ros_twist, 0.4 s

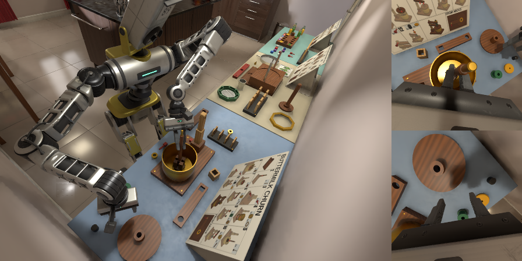R 473 -365 882, 0 0 -100, -43 -90 0, 58. L 431 -80 978, 52 -26 -81, -44 -90 0, 13. Base. Camera 749 -394 1581, -42 52 -74, 68 72 12

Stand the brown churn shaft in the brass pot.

right_twist: {linear: {x: 0.000, y: 0.000, z: 0.000}, angular: {x: 0.00, y: 0.00, z: 0.00}}
right_gripper: {position: 0.058}
left_twist: {linear: {x: 0.000, y: 0.000, z: -0.017}, angular: {x: 0.00, y: 0.00, z: 0.00}}
left_gripper: {position: 0.000}
cmd_vel: {linear: {x: 0.000, y: 0.000}, angular: {z: 0.000}}
